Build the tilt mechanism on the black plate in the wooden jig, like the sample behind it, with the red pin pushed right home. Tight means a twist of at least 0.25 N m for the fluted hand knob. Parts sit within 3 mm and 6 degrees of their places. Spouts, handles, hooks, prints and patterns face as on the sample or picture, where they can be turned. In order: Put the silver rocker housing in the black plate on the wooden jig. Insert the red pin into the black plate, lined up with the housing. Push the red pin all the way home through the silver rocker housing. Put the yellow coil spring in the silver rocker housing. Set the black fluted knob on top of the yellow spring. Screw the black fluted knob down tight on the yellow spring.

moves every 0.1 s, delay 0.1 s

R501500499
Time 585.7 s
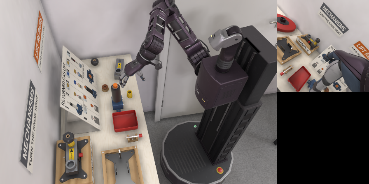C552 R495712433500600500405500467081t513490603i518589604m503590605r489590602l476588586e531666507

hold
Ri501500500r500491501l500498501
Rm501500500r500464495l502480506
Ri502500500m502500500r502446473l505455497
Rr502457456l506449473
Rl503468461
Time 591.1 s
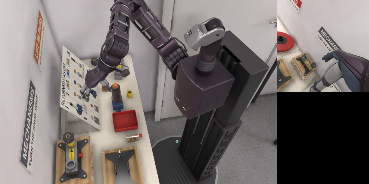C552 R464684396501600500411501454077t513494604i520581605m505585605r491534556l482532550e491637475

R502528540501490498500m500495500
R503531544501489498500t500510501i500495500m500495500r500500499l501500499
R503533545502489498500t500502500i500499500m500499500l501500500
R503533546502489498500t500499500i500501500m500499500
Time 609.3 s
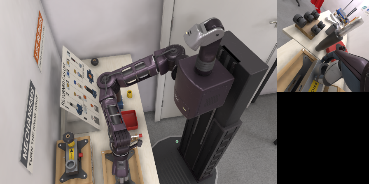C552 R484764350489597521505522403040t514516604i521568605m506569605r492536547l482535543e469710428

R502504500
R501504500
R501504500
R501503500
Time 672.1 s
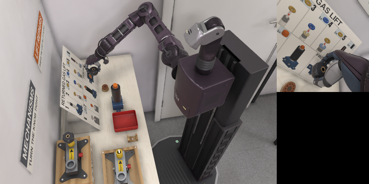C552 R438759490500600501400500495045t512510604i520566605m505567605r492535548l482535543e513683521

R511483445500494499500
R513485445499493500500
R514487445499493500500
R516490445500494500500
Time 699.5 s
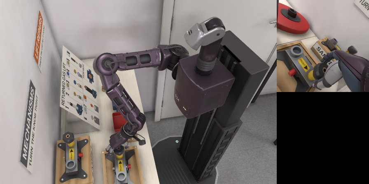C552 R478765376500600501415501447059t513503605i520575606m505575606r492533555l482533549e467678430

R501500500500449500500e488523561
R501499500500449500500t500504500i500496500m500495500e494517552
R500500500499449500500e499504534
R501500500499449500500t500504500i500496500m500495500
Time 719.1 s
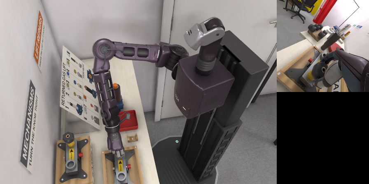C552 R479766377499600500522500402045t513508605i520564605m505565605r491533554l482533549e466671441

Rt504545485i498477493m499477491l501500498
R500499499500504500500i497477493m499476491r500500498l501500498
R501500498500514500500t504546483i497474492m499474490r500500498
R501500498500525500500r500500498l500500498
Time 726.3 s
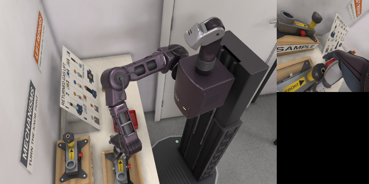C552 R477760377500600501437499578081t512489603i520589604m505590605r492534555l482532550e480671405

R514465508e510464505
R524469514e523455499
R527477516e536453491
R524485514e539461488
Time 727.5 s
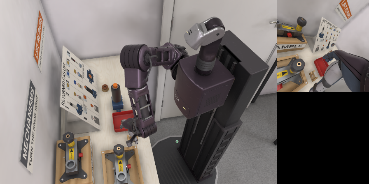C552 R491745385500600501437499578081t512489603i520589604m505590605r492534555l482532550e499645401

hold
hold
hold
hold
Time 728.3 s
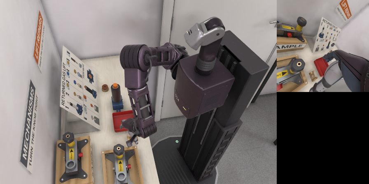C552 R491745385500600501437499578081t512489603i520589604m505590605r492534555l482532550e499645401

done
